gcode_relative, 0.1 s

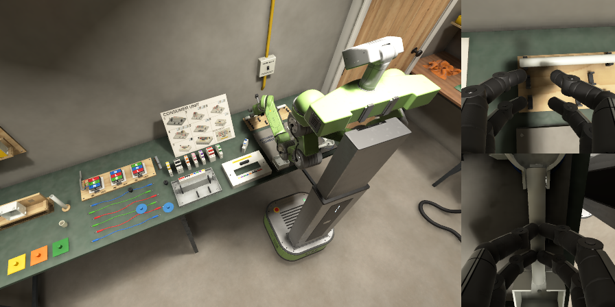R 205 59 900, 1 1 -100, -100 -7 -1, 0, tips 19 -6 147, 18 8 147, -18 6 146, -18 -9 147. L 558 192 981, 56 0 -83, -1 -100 0, 26, tips 19 21 146, 18 -21 146, -18 -21 146, -18 21 147. Base. Camera -531 752 2161, 56 -20 -80, -34 -94 -1

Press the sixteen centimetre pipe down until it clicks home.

T1 G91 G1 X0.0 Y0.1 Z1.9
